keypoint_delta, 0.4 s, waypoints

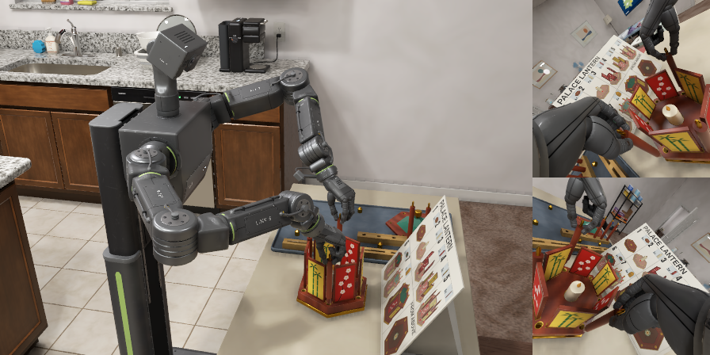R 144 798 1200, 1 100 2, 96 -2 29, 8, tips 13 28 105, 18 50 105, 3 47 106, -8 34 56, -18 33 50. L 192 792 1392, 5 100 -5, -73 7 68, 8, tips 13 -28 104, 19 -50 106, 3 -47 105, -8 -34 56, -18 -33 50. Base. Camera 979, -1 43 90, 100 2 0

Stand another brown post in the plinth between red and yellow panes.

R500499500507501503492501498t501508498i500495498m500498500r500500500l500500501 L497504493507500494496500504t501493497i499506498m500502499l500500500 B500500500
